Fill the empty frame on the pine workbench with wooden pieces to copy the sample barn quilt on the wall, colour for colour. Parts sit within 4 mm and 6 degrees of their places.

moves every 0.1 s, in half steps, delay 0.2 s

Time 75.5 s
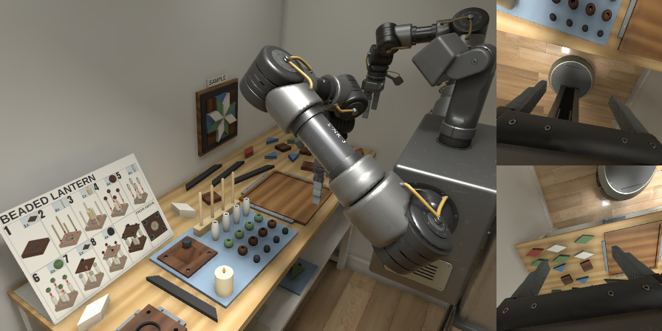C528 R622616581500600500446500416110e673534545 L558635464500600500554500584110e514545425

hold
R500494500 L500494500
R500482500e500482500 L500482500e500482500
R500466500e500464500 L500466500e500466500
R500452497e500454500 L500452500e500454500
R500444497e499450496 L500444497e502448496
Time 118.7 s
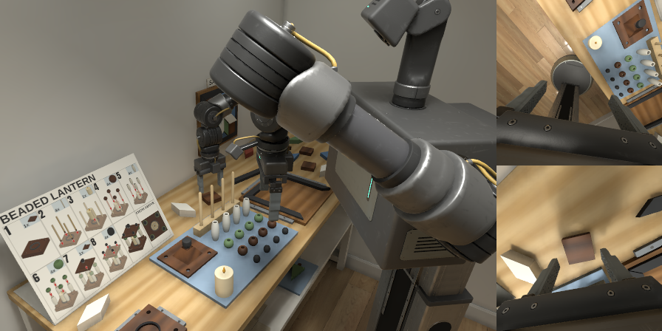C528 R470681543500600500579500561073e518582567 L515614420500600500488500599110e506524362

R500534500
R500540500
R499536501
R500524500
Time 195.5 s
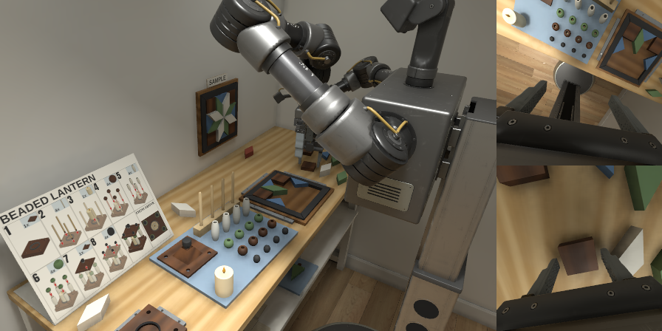C528 R576690613500600500594500466074e625584614 L544609484500600500538500592110e498520447

R500500500501500499460
R500500500501500499460
R500500500500500500460
hold
R500498500500500500460
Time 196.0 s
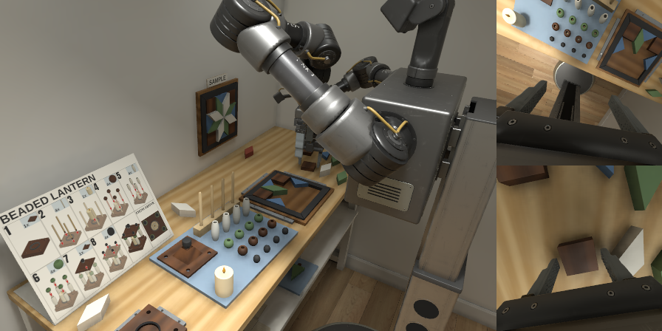C528 R576691613500600500594500467067e624584614 L544609484500600500538500592110e498520447

R500498500500500500490
R499496499500500500490
R499478499500500500490
R499456493
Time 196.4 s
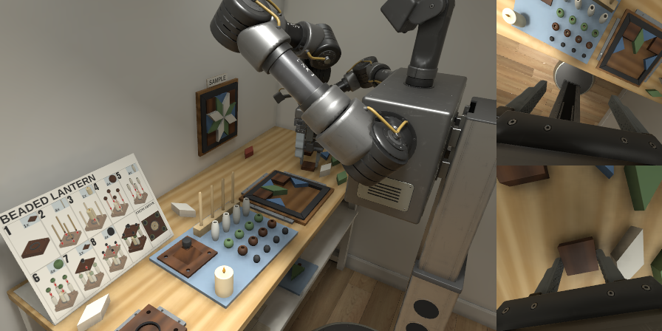C528 R575690613500600500594500466058e624584614 L544609484500600500538500592110e498520447

R497444467500504500500
R496446433500508500500
R493466401500512500500
R489486379500514500500
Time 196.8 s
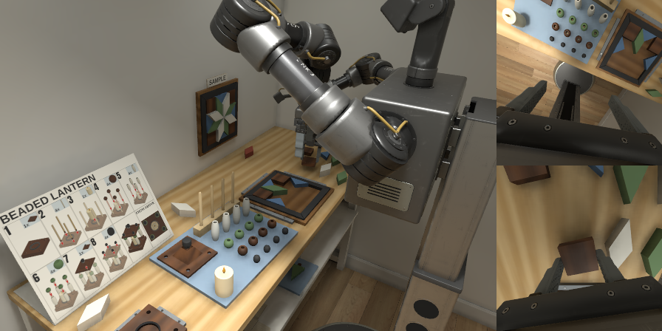C528 R575681606500600500593500464058e626580615 L544609484500600500538500592110e498520447

R490498371499516499500e437504490
R488500372499516499500
R490500376499516499500
R492500385499514499500
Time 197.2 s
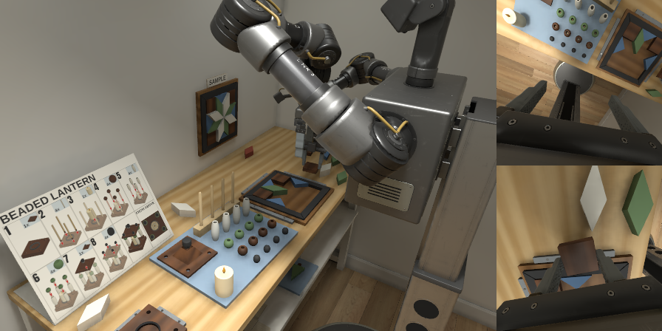C528 R573679581500600501589501454058e615580613 L544609484500600500538500592110e498520447

R493504403500512500500
R495508426499510501500
R497514459
R501514483
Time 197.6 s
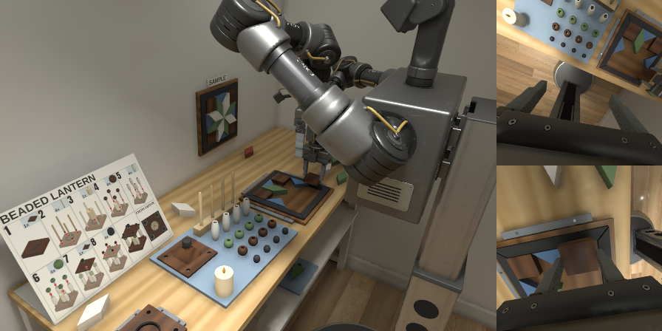C528 R571680561500600501584501446058e599584607 L544609484500600500538500592110e498520447

R502512496
R500504500
hold
hold
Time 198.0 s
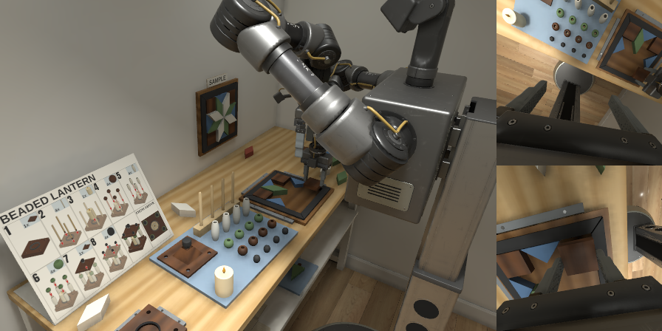C528 R571682559500600500584500446058e597587607 L544609484500600500538500592110e498520447

hold
R500504500
R500510500
R500520500
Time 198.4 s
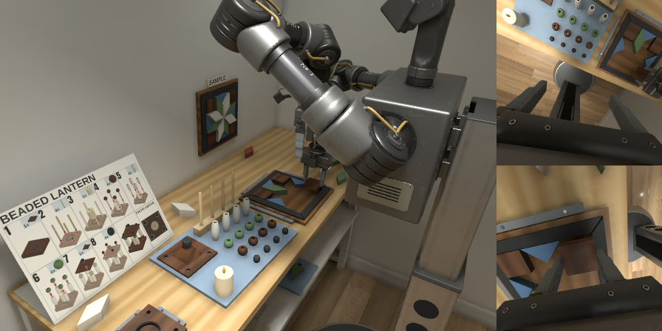C528 R571682559500600500584500446058e597587607 L544609484500600500538500592110e498520447

R500528500
R500526500e496512496
R500520500500502500500e496508496
R500514500
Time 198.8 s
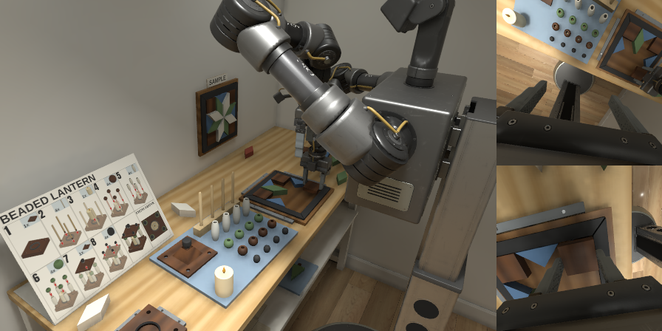C528 R571687559500600500584500446058e597590606 L544609484500600500538500592110e498520447

R501510499
R503504500
R504500502
R504500502
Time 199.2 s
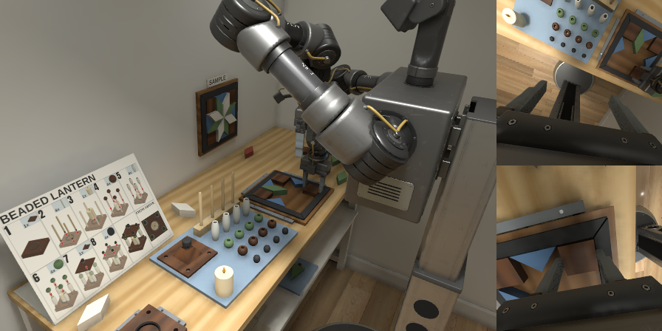C528 R571689559500600500584500445058e597591606 L544609484500600500538500592110e497520447

hold
hold
R501500501500500500515
hold
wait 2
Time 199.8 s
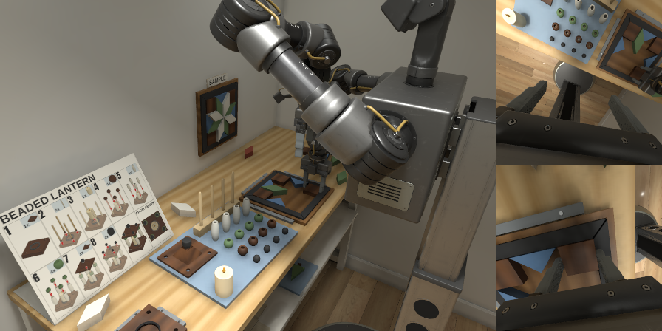C528 R571689559500600500584500445058e598591606 L544609484500600500538500592110e497520447

hold
hold
R499496499
R500480503
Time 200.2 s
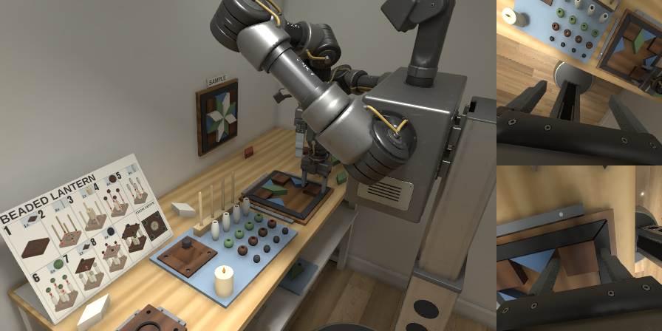C528 R572689559500600500584500445073e598591606 L544609484500600500538500592110e497520447

R501462513500498500500
R504460545
R505472577500496500500
R508486604500494500500
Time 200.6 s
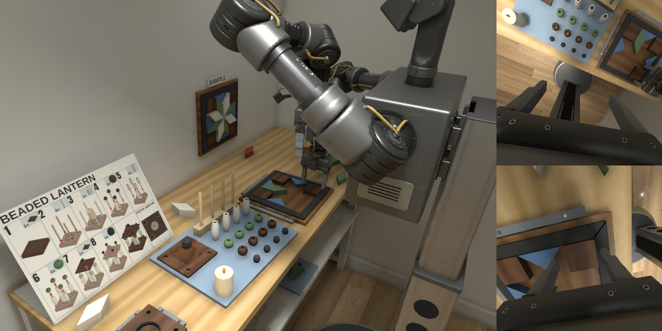C528 R572683563500600500584500446073e601586608 L544609484500600500538500592110e497520447

R509494616500494500500
R510500624500494500500e577478519
R509500622500494500500e563482513
R508498621501492499500e548488508
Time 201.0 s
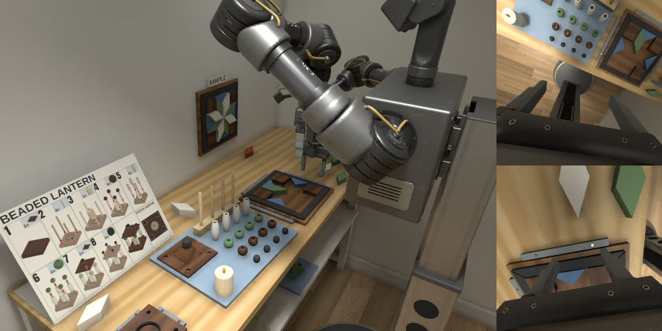C528 R574681586500600500586500449073e619582614 L544609484500600500538500592110e497520447

R508498621501492499500e539490504
R509500622501494501500e525490504
R510502624501494501500e518498502
R509500622501494501500e504500502
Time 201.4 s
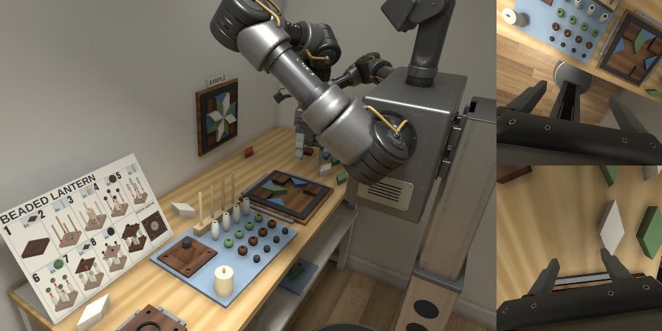C528 R576681611500600500589500454073e627580615 L544609484500600500538500592110e497520447

R509500619501494499500
R508498615503494500500
R507498608501494501500
R506500589501494501500
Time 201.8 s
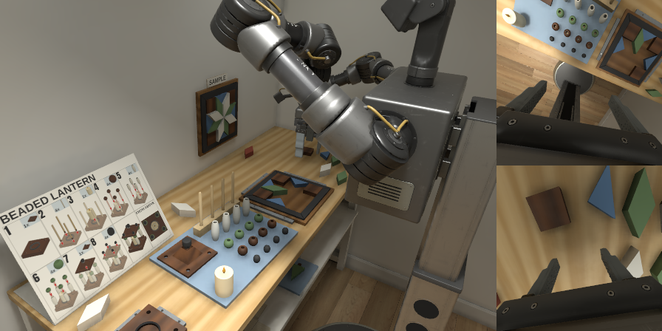C528 R578681636500600500591500458073e625580615 L544609484500600500538500592110e498520447

R504500570
R501500545501498499500
R500498527
R500500511
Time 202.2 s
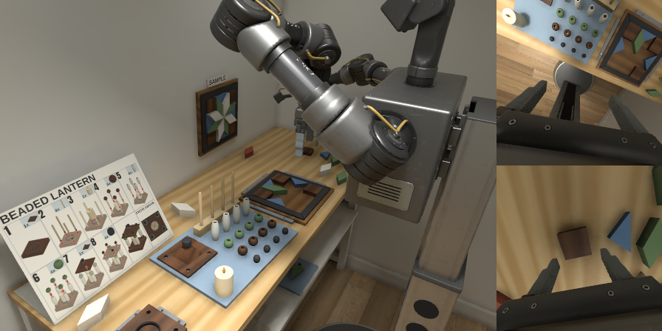C528 R579681651500600500592500460073e618582613 L544609484500600500538500592110e498520447

R500500503
hold
hold
hold
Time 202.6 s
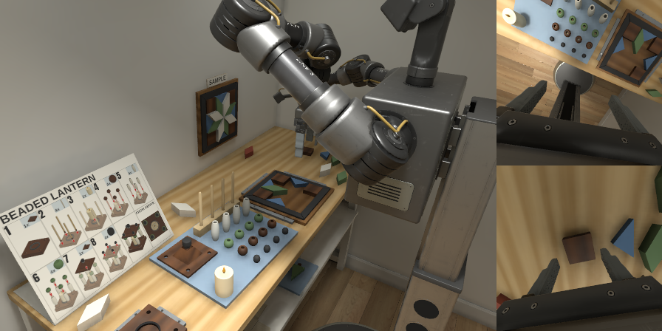C528 R579681653500600500592500461073e617583613 L544609484500600500538500592110e498520447

R500516500
R501532499
R501540499
R500536500
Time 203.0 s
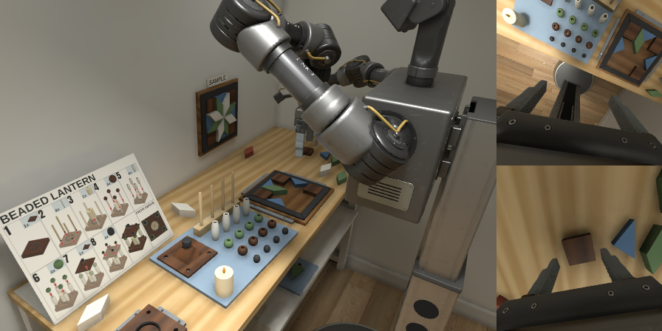C528 R579685653500600500592500460073e616585613 L544609484500600500538500592110e497520447

R500526500
R500516500
hold
hold
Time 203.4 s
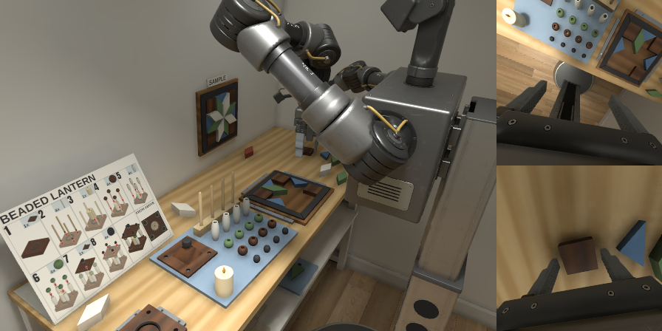C528 R579690653500600500592500460073e614589612 L544609484500600500538500592110e497520447

hold
R500500500500500500460
R500500500500500500460
R500500497500500500460
R500498497500500500460
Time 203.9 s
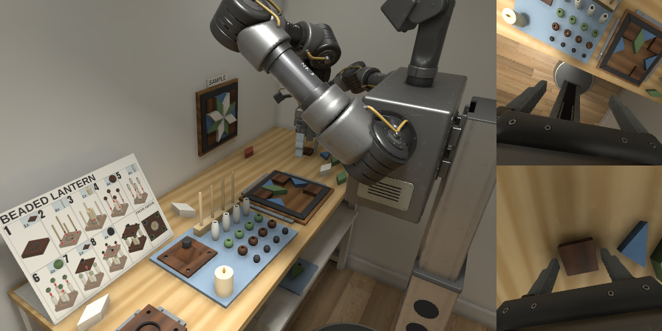C528 R579691653500600500592500460070e614589612 L544609484500600500538500592110e497520447

R500498500500500500460
R500500500500500500490
R500488500500500500490
R500464497500500500490
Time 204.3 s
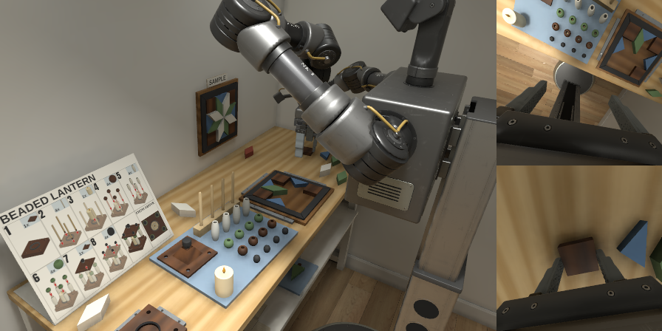C528 R579691653500600500592500460058e614589612 L544609484500600500538500592110e497520447

R495446480
R488444446500502500500e541450512
R482456413e542456510
R476476386500504500500e532472508
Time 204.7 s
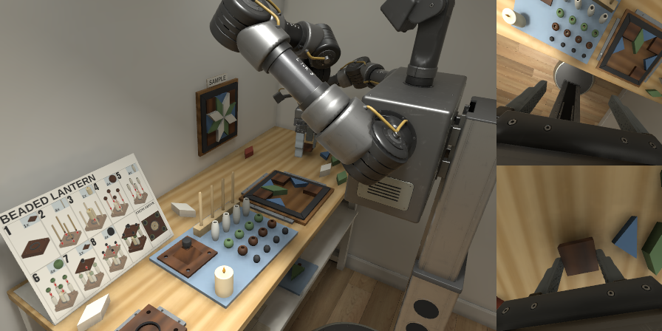C528 R578683650500600500592500460058e617584613 L544609484500600500538500592110e497520447

R471492371500506500500
R470500367497506500500
R472500366497504500500
R472500366497504500500
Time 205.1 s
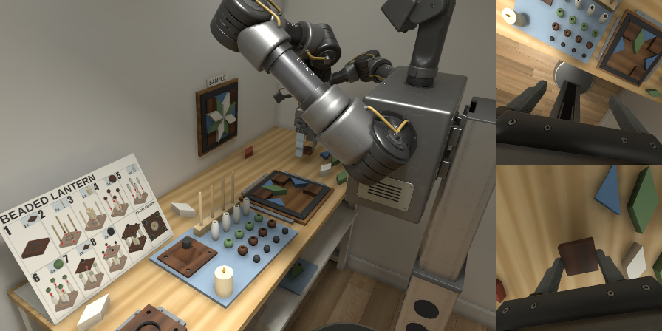C528 R572679623500600501590501457058e624578615 L544609484500600500538500592110e497520447

R470500364499506499500e455506492
R470500367e441506489
R472502366499504499500e428506484
R470502367499506499500
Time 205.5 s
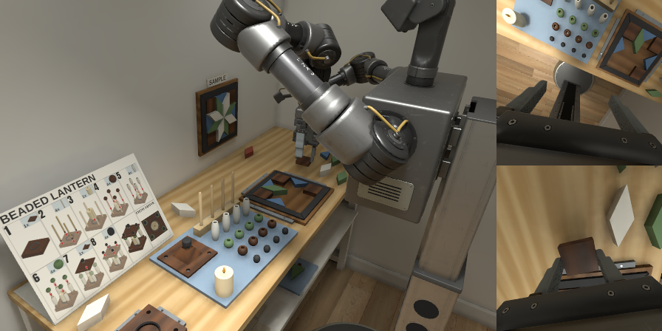C528 R566678596500600501589500454058e616580613 L544609484500600500538500592110e498520447

R470500367500506500500
R472500366499504501500
R471500369499504501500
R471500369499506499500e387514436
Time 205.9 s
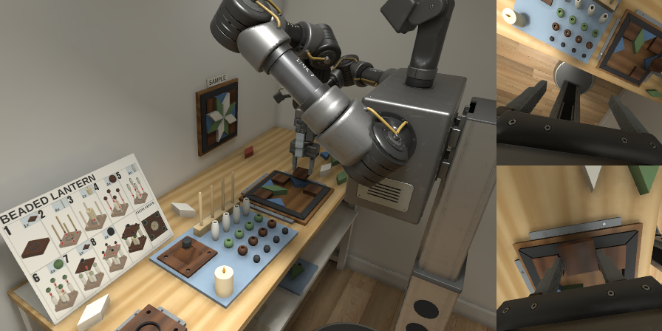C528 R560679569500600501587501451058e598583607 L544609484500600500538500592110e498521447

R471498371499506499500e383494426
R474500377500504500500e386488415
R478502393500504500500e407498420
R482504416e432506432
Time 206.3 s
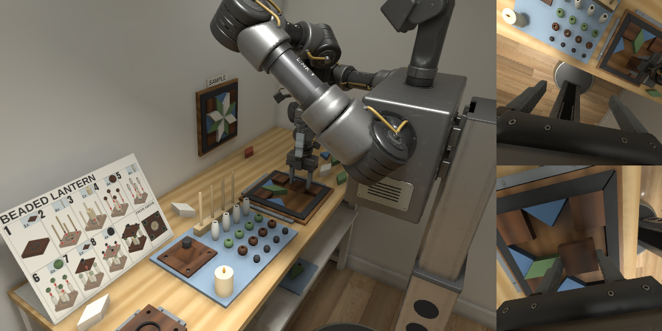C528 R554679542500600501585500447058e574583592 L544609484500600500538500592110e498521447

R488510443
R493516469499502501500
R496514487
hold
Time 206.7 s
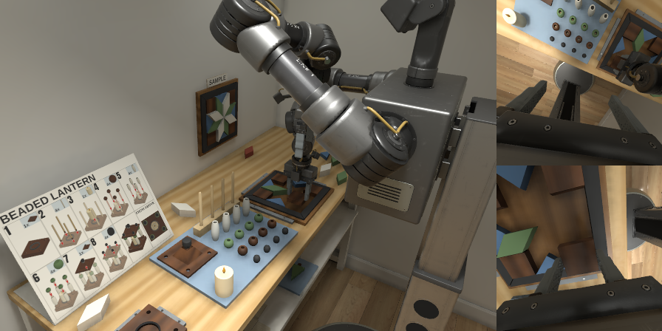C528 R551681529500600500584500446058e564585582 L544609484500600500538500592110e498520447

hold
hold
R501504501
R501510501
R501520501
